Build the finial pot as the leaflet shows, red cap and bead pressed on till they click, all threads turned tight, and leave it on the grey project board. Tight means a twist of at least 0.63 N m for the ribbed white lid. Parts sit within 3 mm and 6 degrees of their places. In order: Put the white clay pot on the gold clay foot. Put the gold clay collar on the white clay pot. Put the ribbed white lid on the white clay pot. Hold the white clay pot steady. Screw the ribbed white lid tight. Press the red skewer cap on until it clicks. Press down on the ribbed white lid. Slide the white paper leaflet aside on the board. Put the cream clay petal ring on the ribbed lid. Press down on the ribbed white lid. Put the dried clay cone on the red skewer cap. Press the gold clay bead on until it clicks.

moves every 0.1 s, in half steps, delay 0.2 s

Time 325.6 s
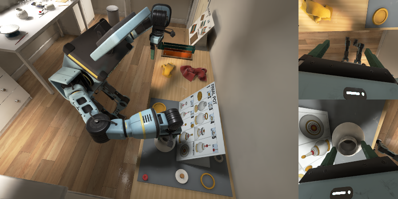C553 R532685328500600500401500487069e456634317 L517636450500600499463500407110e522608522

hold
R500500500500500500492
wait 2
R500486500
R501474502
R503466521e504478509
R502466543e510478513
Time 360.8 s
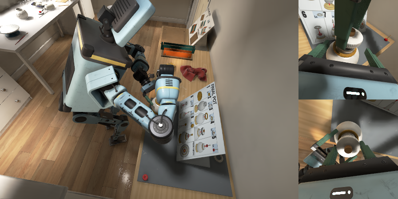C553 R526675390500600500536500407069e519627315 L525682391563534430426499433110e483673505

hold
L502500501500500500492
R502506501 L504504506
R504514501 L507508509
R502516501 L508514507
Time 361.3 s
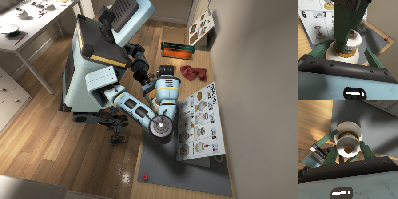C553 R526676390500600500537500407069e519628315 L526682391563534430425499433102e482673506

R503516499 L505520504
R501516498 L503520503
R500516500 L502516501
R500512500 L500514500
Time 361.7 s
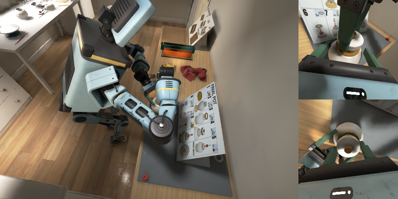C553 R527679390500600500537500407069e519629315 L527685392563534430425499433102e482674507

R500508500 L500516500
L502518501
R500504500 L502522501
L502522501503500503495e502498501
